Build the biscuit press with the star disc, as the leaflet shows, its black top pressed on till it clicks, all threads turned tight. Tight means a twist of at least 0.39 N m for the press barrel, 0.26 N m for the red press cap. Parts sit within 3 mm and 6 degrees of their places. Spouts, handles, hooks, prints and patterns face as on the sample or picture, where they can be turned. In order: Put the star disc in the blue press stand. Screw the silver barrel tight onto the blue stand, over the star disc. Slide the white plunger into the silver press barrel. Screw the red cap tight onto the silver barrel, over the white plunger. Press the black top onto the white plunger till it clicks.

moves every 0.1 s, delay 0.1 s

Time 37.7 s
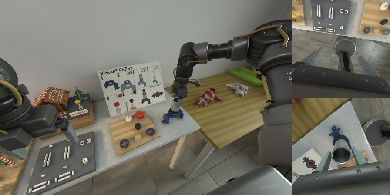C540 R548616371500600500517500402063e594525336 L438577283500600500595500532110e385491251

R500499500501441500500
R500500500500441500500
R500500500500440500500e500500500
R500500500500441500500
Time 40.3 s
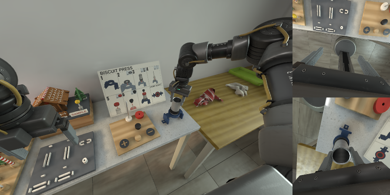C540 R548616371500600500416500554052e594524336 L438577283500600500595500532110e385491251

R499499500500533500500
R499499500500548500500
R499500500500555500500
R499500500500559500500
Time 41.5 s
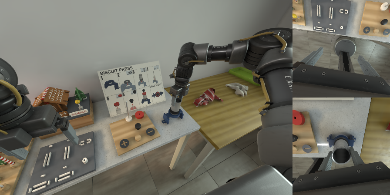C540 R548616371500600500591500542052e596529337 L438577283500600500595500532110e385491251

R499500500500559500500
R499500500500560500500e502503500
R499500500500560500500e500498500
R500500500500559500500
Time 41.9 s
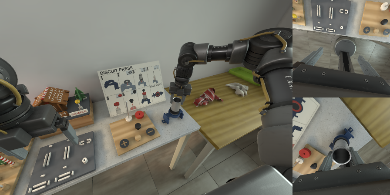C540 R548616371500600500596500472052e596529337 L438577283500600500595500532110e385491251

R500500500500560500500e501502500
R500500500500560500500e499498499
R500500500500560500500
R500500500500560500500e500502501
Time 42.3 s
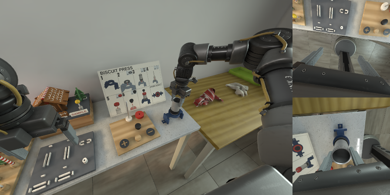C540 R548616371500600500545500411052e596529337 L438577283500600500595500532110e385491251

R500500500500559500500e500499500
R500500500500560500500e497496500
R500500500500560500500
R500500500500560500500e500503501
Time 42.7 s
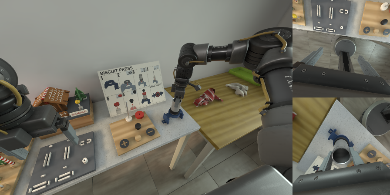C540 R548617371500600500455500411052e596529337 L438577283500600500595500532110e385491251

R500500500500560500500e499498500
R500500500500559500500
R500500500500556500512
R500499500500538500500
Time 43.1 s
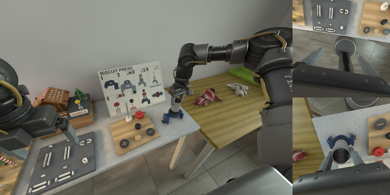C540 R548617371500600500407500463052e596529337 L438577283500600500595500532110e385491251

R500499500500515500500
R500500499500492500500
hold
R500500500500494500500
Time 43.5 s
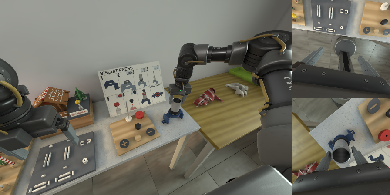C540 R548617371500600500401500487064e597531338 L438577283500600500595500532110e385491251

hold
hold
R500500499500501500500
R500500499500499500500
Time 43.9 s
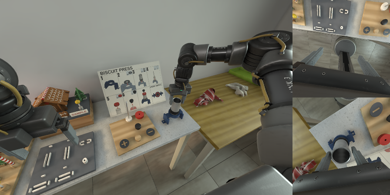C540 R548617371500600500401500485064e596531337 L438577283500600500595500532110e385491251

R500500500500486500500
R500500500500471500500
R500500500500462500500e497493499
R500500500500460500500
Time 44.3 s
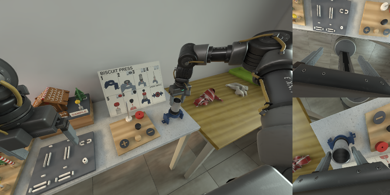C540 R548617371500600500411500455064e596530337 L438577283500600500595500532110e385491251

R500499500500459500500
R500500499500462500480
R500500500500474500500
R500500500500488500500
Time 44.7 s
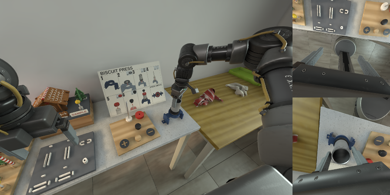C540 R548617371500600500441500420058e596529337 L438578283500600500595500532110e385491251

hold
R500499500
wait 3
R500499500500498500490
hold
hold
R500499500500505500500
R500499500500512500500
R500499500500522500500e499500500
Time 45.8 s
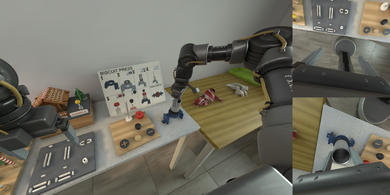C540 R548617371500600500441500419052e596529337 L438578283500600500595500532110e385491251

R500499500500530500500
R500499500500533500500
R500499500500529500500
R500500499500523500500
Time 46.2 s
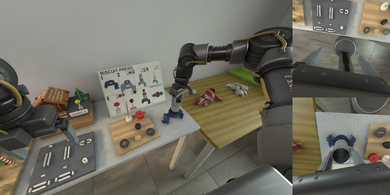C540 R548617371500600500419500441053e596529337 L438577283500600500595500532110e385491251

R500500499500518500500
R500500499500512500500
R500500499500511500500
R500500500500509500500
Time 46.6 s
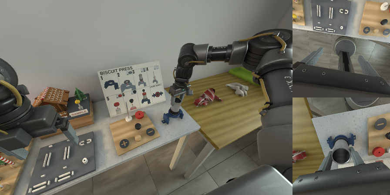C540 R548617371500600500411500455052e596530337 L438577283500600500595500532110e385491251

hold
hold
R500499500500505500513
hold
hold
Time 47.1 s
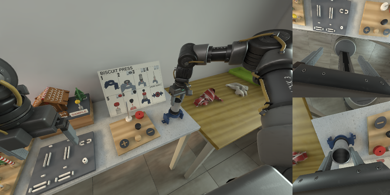C540 R548617371500600500409500458056e596530337 L438577283500600500595500532110e385491251

hold
R500500499
hold
R500498500500499500500
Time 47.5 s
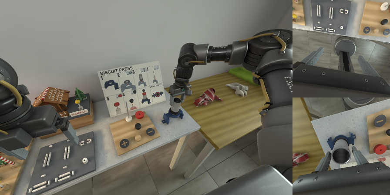C540 R548617371500600500408500461065e596530337 L438577283500600500595500532110e385491251

R500494500500494500500
R499485500500489500500
R498476501500484500500e495480495
R492469503500480500500e487469493
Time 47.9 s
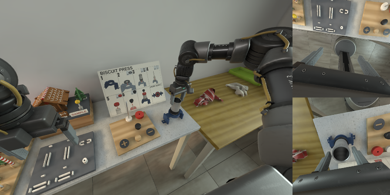C540 R548612371500600500414500449065e596526336 L438577283500600500595500532110e385491251

R484466505500479499500e478468494
R472469507500479499500e469475498
R460475509500479500500e460482503
R451483508500479500500e454487505
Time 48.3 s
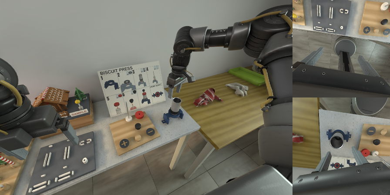C540 R538599374500600500433500426065e584516335 L438577283500600500595500532110e385491251

R447490505500479500500e451491505
R446495502500479500467e450495503
R447498500500480500500
R447501497500480500500
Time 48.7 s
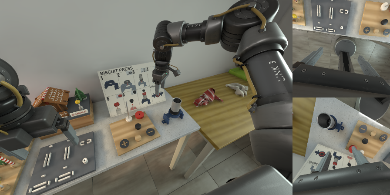C540 R519596375500600500454500411064e569513336 L438577283500600500595500532110e385491251

R447502494500479500500
R447504493500479500500
R447505491500479501500
R448506489500479501500e454503491
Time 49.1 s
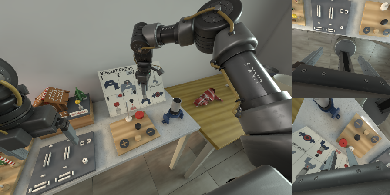C540 R498598373501600500481500402032e549514336 L438577283500600500595500532110e385491251

R449507487501479500500
R455508487501479500500
R463510488500480500500
R475510492500482501500
